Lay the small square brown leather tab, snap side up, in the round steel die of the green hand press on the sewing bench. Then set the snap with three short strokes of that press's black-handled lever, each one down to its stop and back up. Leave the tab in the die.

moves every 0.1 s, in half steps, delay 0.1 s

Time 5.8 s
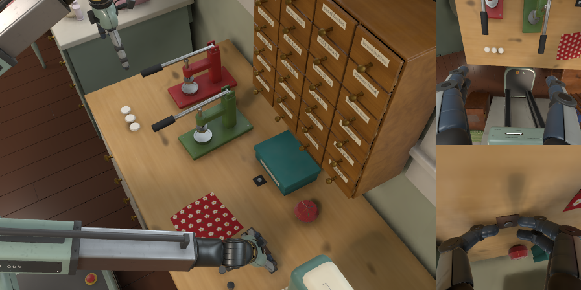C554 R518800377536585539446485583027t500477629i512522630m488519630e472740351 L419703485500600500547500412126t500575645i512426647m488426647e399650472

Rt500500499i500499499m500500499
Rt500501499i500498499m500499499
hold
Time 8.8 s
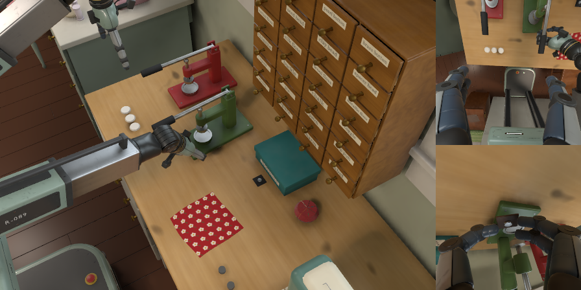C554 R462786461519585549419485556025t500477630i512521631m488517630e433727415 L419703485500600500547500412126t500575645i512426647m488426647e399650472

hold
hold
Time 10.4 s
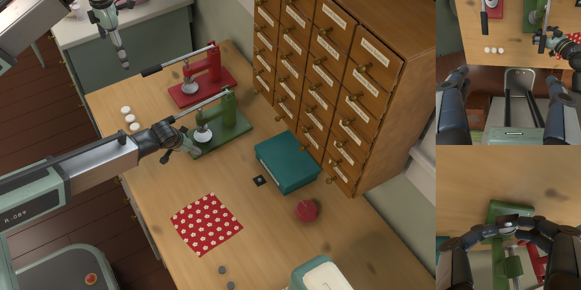C554 R462787464518585549418485556025t500477630i512521631m488517630e433728417 L419703485500600500547500412126t500575645i512426647m488426647e399650472

R529516534
R531516539
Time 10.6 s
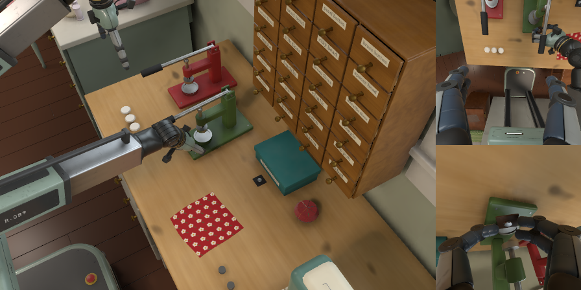C554 R464788466518585549418485556025t500477630i512521631m488517630e436729420 L419703485500600500547500412126t500575645i512426647m488426647e399650472

R529512538
R526508537
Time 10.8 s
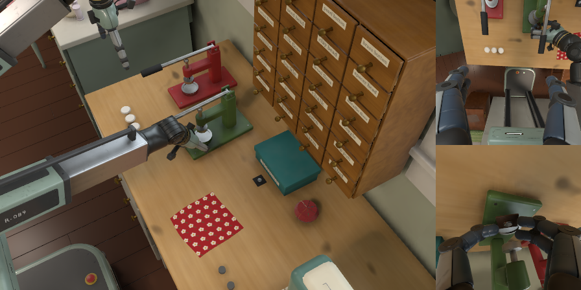C554 R467790469518585549418485556025t500477630i512521631m488517630e437730422 L419703485500600500547500412126t500575645i512426647m488426647e399650472

R524504536
R521502532
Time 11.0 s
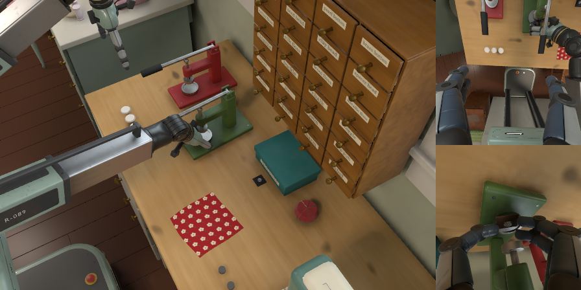C554 R469790473518585549418485556025t500477630i512521631m488517630e441731427 L419703485500600500547500412126t500575645i512426647m488426647e399650472

R521502529
R517500523
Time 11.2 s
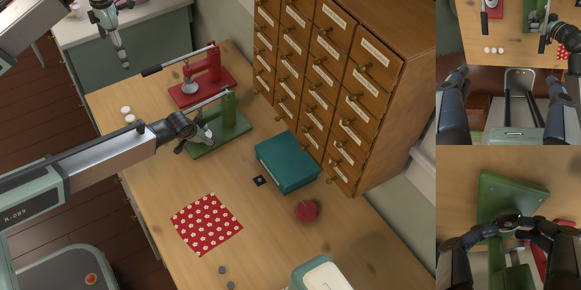C554 R471791476518585549418485556025t500477630i512521631m488517630e443732429 L419703485500600500547500412126t500575645i512426647m488426647e399650472

R512500516
R507500508t500503498i500497499m500499499
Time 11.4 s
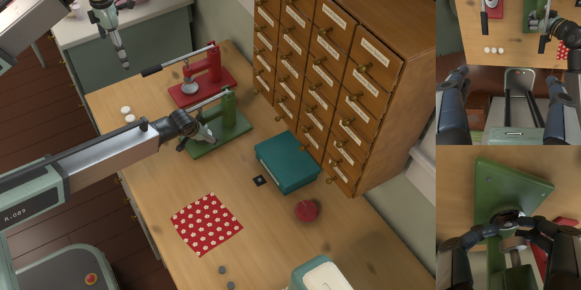C554 R473791478518585549418485556025t500477630i512521631m488517630e444732431 L419703485500600500547500412126t500575645i512426647m488426647e399650472

Rt500502498
Rm500499500
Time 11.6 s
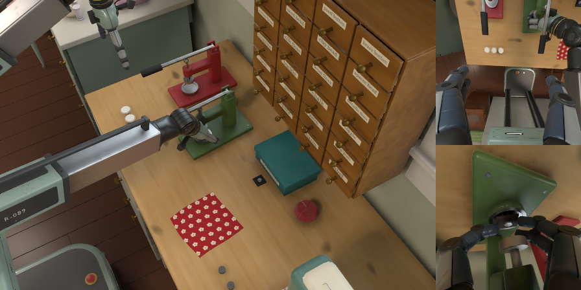C554 R473791478518585549418485556025t500477630i512521631m488517630e444732431 L419703485500600500547500412126t500575645i512426647m488426647e399650472

Ri500497499
hold
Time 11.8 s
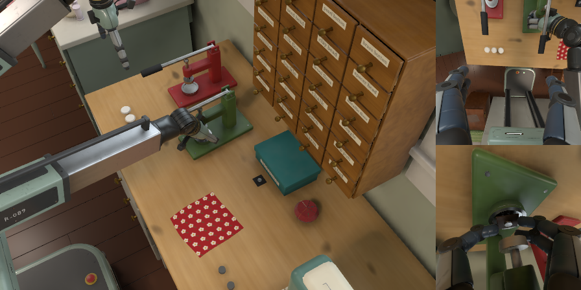C554 R473791478518585549418485556025t500477629i512521631m488516630e444732431 L419703485500600500547500412126t500575645i512426647m488426647e399650472

hold
Rt500501500i500499500
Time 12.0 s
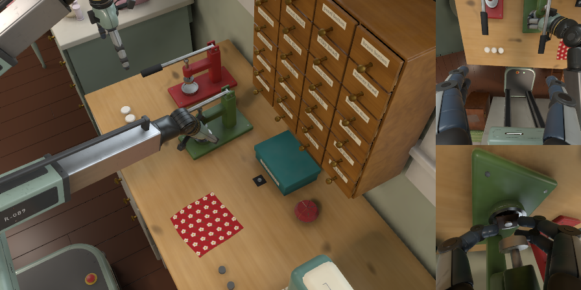C554 R473791478518585549418485556025t500477629i512521631m488516630e444732431 L419703485500600500547500412126t500575645i512426647m488426647e399650472

Rt500500501i500499500
Rt500498500i500502500m500503500
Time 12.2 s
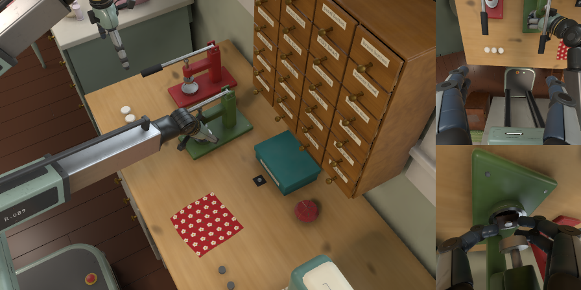C554 R473791478518585549418485556025t500477629i512522631m488516630e444732431 L419703485500600500547500412126t500575645i512426647m488426647e399650472

Rt500495500i500505500m500505500
Rt500496500m500508500
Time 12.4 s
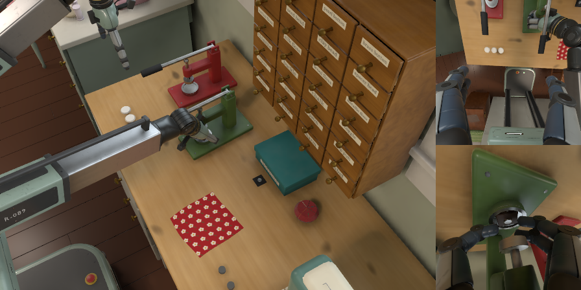C554 R473791478518585549418485556026t500476629i512522631m488517630e444732431 L419703485500600500547500412126t500575645i512426647m488426647e399650472

Ri500503499m500507500
hold
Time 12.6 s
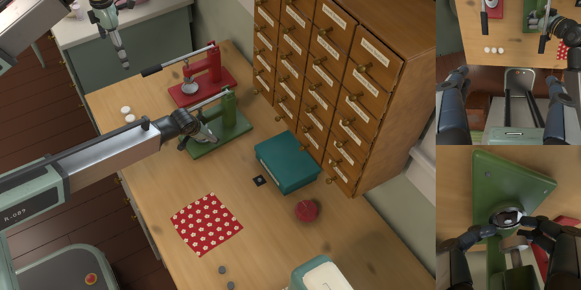C554 R473791478518585549418485556034t500473629i512526631m488523630e444732431 L419703485500600500547500412126t500575645i512426647m488426647e399650472

hold
Rt500501500
hold
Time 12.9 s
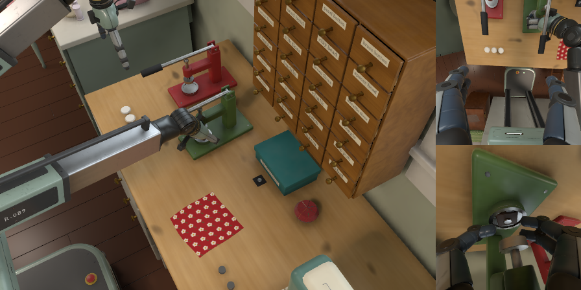C554 R473791478518585549418485556035t500473629i512526630m488525630e444732431 L419703485500600500547500412126t500575645i512426647m488426647e399650472

R500496500
R500492500
R500490500
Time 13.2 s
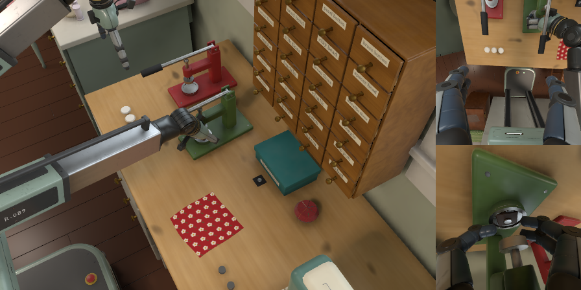C554 R473791478518585549418485556035t500474629i512526630m488525630e444732431 L419703485500600500547500412126t500575645i512426647m488426647e399650472

hold
hold
